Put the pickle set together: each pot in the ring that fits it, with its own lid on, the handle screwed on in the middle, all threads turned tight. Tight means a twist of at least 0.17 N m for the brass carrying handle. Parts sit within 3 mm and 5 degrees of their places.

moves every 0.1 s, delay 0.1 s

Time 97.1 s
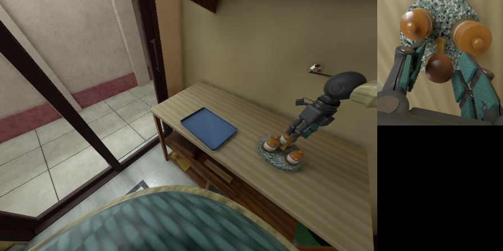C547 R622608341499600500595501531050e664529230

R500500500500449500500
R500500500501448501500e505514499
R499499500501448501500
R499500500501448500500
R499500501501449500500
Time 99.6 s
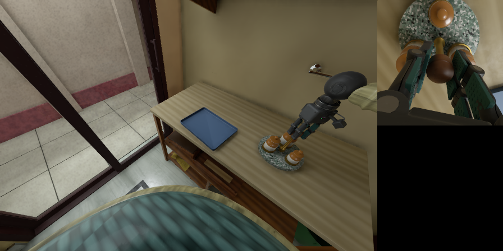C547 R622608341499600500400499500031e669546230

R500500500499549499500e499494499
R500500500499550499500
R501500500499551500500
R500500500499552499500
R501500500498552499500
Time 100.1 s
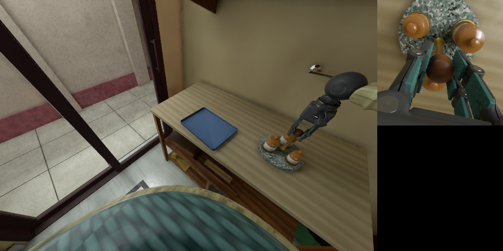C547 R622608341498600501442498582031e668542230

R501500499498552500500e497491501
R501500499498552499500
R501500499498552499500
R501500499498552500500e496491503
R500500499497552500500
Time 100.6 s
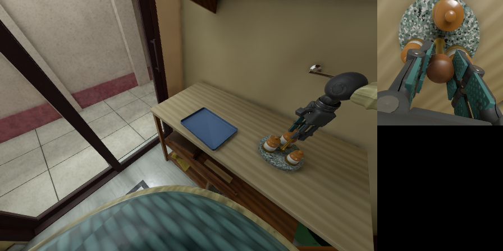C547 R622608341499600502537499593031e666536229

R501500499497552501500
R500500499498552501500
R500500499498552500500e496490502
R500500499498552500500
R500500499498552501500
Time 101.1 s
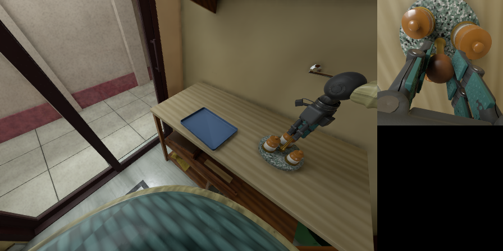C547 R622608341499600501598500520031e664530230

R500500499498552501500
R500501499499552500500
R500501500499551500500
R500501500499551500500e494488502
R500501499499552500500
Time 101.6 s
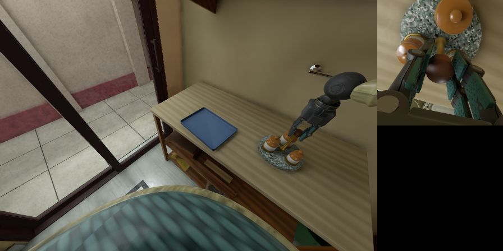C547 R622608341499600501570501429031e661522231

R500501499498552500500
R500501500498552500500
R500501500498552500500e491484504
R500501500498551500500
R500501499498551500500
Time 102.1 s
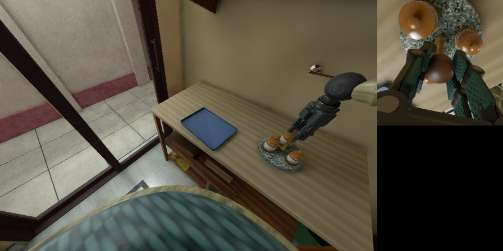C547 R622608341498600502478501402031e656514231

R500501500497548500500
R500501500497540500500e489487507
R500501500498526500500
R500501500498513501500
hold
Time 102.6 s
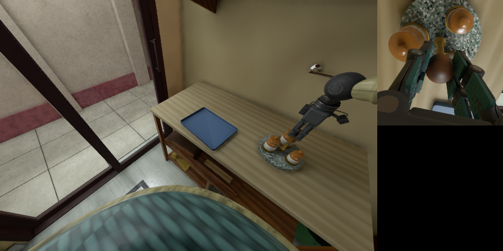C547 R622608341499600501420500440031e651506233

R500501500499501501500
hold
hold
R500501500499500501519
hold
hold
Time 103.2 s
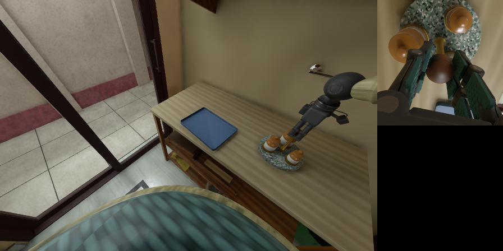C547 R622608341499600501419500442031e650505233

hold
R499499500500495500500
R499499500500485500500
R500500500500472500500
R500500500500459500500
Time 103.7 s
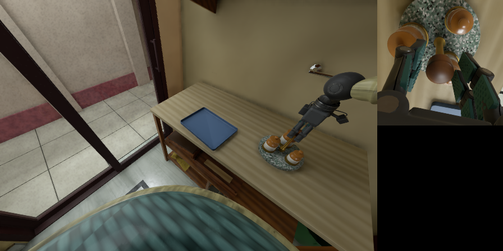C547 R622608341499600500429499429050e652508233

R499500500501451500500
R499500500501449501500
R500500500500449501500e512520497
R500500500500448500500
R500500501501448500500
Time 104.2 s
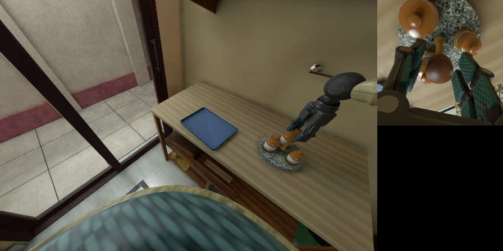C547 R622608341499600499515500401050e658518231

R499499500501449500500
R499500499501448500500
R500500500501448501500e509518498
R500500501500448501500
R500500501500449500500
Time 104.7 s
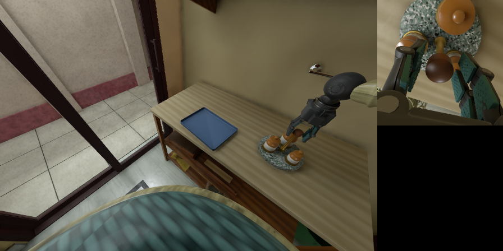C547 R622608341499600500587501450050e662524230

R499500500501449500500
R499500500501449500500
R500500500501448501500e506515498
R500500500500448501500
R499500500500448500500
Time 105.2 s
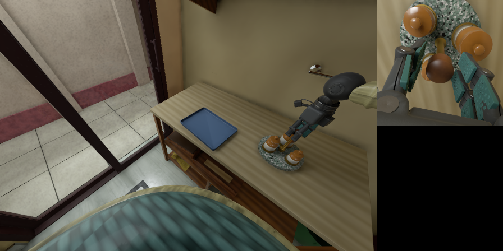C547 R622608341499600500589501545050e665532230

R498499501501448500500
R499500500501448500500
R500500500501449500500e504513500
R500500500500449500500
R500501500500448500500
